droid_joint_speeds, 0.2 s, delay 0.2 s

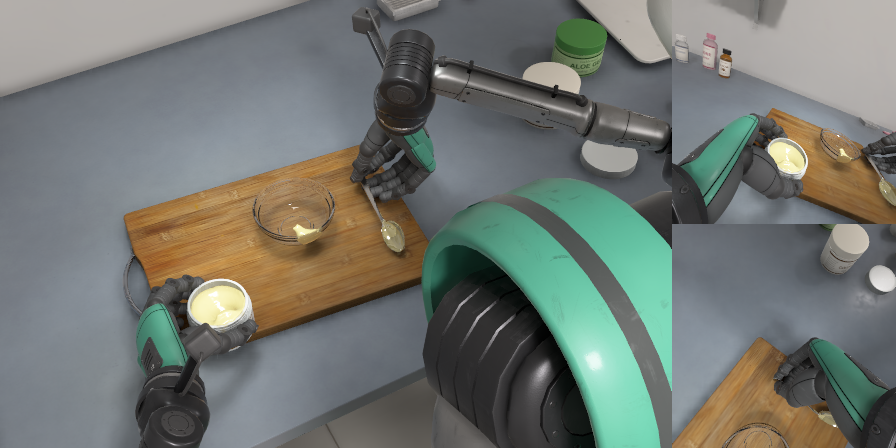R joints 52 0 -53 76 21 -99 144, 541 73 800, 23 54 -81, 9 -84 -54, 0, tips 15 39 124, 22 51 125, 3 50 125, -13 47 121, -28 49 109. L joints -21 15 29 114 84 -45 1, 424 317 813, 43 -75 -50, -89 -43 -12, 65, tips 16 -5 124, 21 -85 125, 4 -86 126, -12 -83 122, -27 -82 109. Torso joints 233. Camera -143 425 1570, 61 -27 -75, -45 -89 -3

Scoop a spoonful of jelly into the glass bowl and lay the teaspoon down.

[-0.01, 0.00, -0.01, -0.03, -0.01, 0.03, 0.00, 1.00, 0.000, 0.000, 0.000, 0.000, 0.000, 0.000, 0.000, 0.000, 0.000, 0.000, 0.000, 0.000, 0.000, 0.000, 0.000, 0.00, 0.00, 0.00, 0.00, 0.00, 0.00, 0.00, 0.47, -0.004, 0.047, 0.000, 0.001, -0.017, 0.000, 0.000, 0.000, 0.000, -0.001, -0.005, 0.000, 0.000, 0.000, 0.000, 0.000]
